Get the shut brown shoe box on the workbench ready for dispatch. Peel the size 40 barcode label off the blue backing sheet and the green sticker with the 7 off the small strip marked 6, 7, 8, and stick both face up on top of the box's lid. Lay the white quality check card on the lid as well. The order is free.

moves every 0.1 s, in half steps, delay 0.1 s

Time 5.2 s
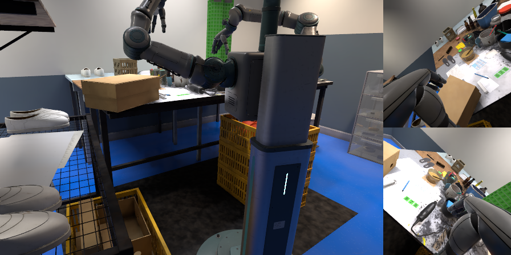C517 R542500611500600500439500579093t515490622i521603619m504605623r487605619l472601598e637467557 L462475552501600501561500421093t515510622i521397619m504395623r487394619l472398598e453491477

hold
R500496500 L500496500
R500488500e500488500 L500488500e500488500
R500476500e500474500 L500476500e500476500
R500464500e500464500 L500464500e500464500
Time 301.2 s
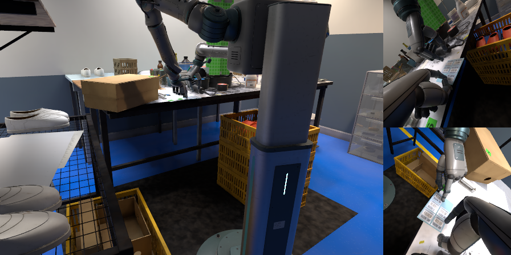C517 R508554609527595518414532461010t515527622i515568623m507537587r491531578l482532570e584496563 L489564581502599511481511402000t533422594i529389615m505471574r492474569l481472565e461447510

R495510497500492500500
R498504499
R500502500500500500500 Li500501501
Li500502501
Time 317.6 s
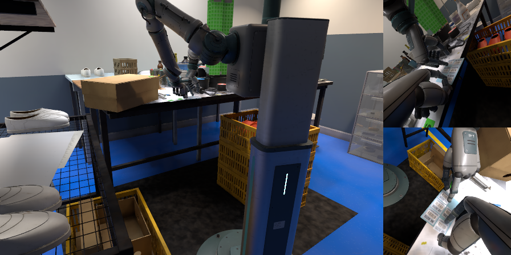C517 R508558607543587523422549461009t515528622i515567623m507536587r491531578l482532570e573498560 L489565581503599514481515403000t533422594i529390616m505471574r492474569l481472565e463455500

Li499510504
hold
hold
hold
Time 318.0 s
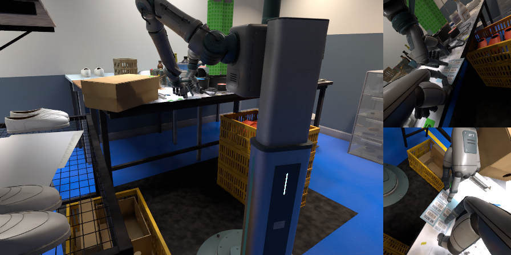C517 R508558607543587523422548461009t515528622i515567623m507536587r491531578l482532570e573498559 L489565581503599514481515403000t533422594i529390616m505471574r492474569l481472565e463455500

R498506499
R498508499
R499508502
Li499509503
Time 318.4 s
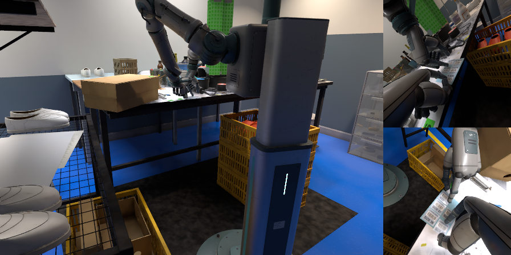C517 R507558607542588523422548461008t515528622i515567623m507536587r491531578l482532570e574498560 L489565581503599515481515403000t533422594i529390616m505471574r492474569l481472565e463455500

hold
hold
Ri500502500 Li499510503
R500508503
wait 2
Ri500503500 Li499511504
R504506505i500504500
hold
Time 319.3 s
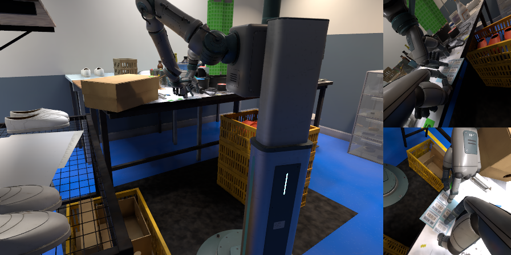C517 R507559607542588523421548461008t515528622i515565623m507536587r491531578l482532570e574498560 L489565581503599514481515403000t533422594i529390615m505471574r492474569l481472565e463455500

R505508506
R505508506i499503501
R507506507
R507506507 Li500511504
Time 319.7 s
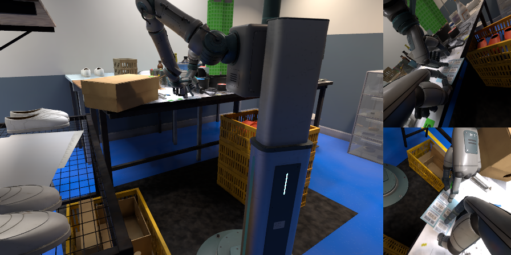C517 R508558607542588523421548461008t515528622i515567623m507536587r491531578l482532570e575498561 L489565581503599514481515403000t533422594i529390615m505471574r492474569l481472565e463455501

R507508507
R507508507
R507508507
R507508507
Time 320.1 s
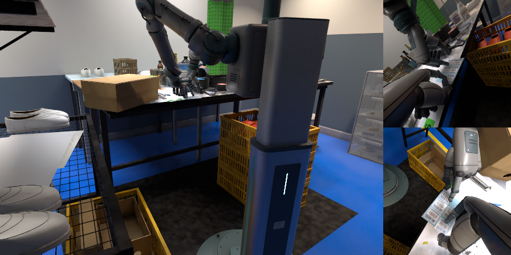C517 R509558607542588523421548461009t515528622i515568623m507536587r491531578l482532570e576498562 L489565581503599514481515403000t533422594i529390615m505471574r492474569l481472565e463455500

R507506507 Li499511505
R507508510
R507508510
R509508509i500499500 Li499510504
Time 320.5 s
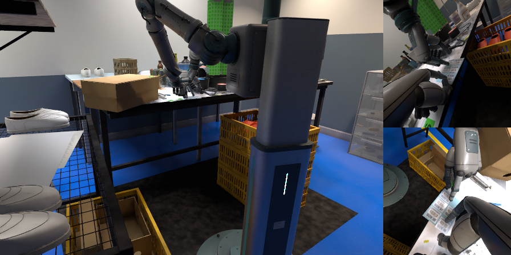C517 R509558608542588523421548461010t515528622i515570623m507536587r491531578l482532570e577497563 L489565581503599514481515403000t533422594i529389616m505471574r492474569l481472565e463455500

R509508511i500497500 Li499512504
R509508511 Li499511504
Ri501495500 Li499512504
Ri501496500 Li499509503
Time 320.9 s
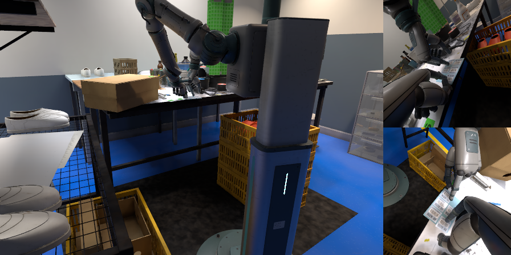C517 R511558609542588523421548461009t515528622i515568623m507536587r491531578l482532570e579497564 L489565581503599515481515403000t533422594i529390616m505471574r492474569l481472565e463455500

Ri500498500
R499504502 Li500509503
L498516496i500509503
Ri500501500
